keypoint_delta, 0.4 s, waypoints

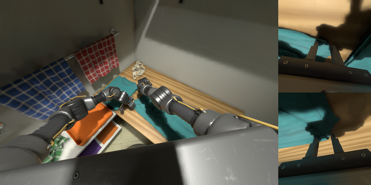R 121 754 573, 41 86 29, -68 7 73, 36. L -55 755 402, 32 93 20, -67 7 73, 36. Base. Head -9 54. Camera 775, 0 81 58, 100 0 0

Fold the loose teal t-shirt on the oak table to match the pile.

R500506500497500503503499496 L500505499500500500500500500 B500500500 E500500
